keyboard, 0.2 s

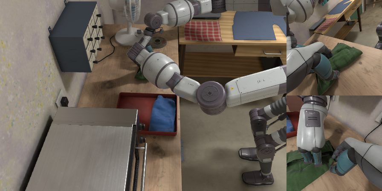R -23 1007 1181, 23 95 -20, -90 13 -42, 30, tips 21 33 153, 30 83 155, 6 84 155. L 13 1014 1086, -1 100 -4, -53 -4 -85, 37, tips 23 -30 153, 30 -87 154, 6 -87 154. Base. Camera 1855, -3 74 67, 100 4 0

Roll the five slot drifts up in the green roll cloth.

R> d5 w4 e2 L> x14
